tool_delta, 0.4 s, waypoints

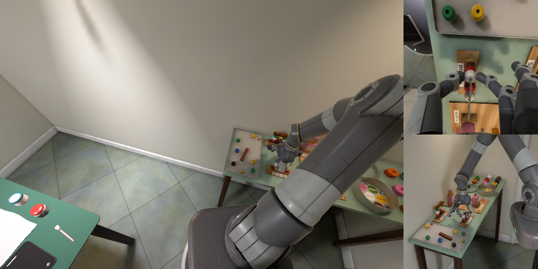R 435 823 447, 1 100 0, 29 0 96, 22, tips 0 -24 176, 30 94 176, 0 22 178, -30 94 176. Base. Camera 895, 0 78 63, 100 0 0

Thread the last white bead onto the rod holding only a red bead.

R500500501500500500509t500495500i500500500m500505500r500500500 B500500500
